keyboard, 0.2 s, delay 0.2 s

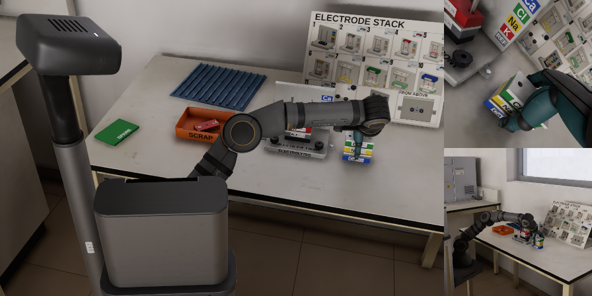R 362 810 1058, 0 100 0, 24 0 97, 48, tips 13 9 105, 18 69 106, 4 70 105. Base. Camera 843, 0 61 80, 100 1 0

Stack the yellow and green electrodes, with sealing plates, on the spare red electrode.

> x11 thumb 0 2 0 index 0 -2 0 middle 0 -2 0
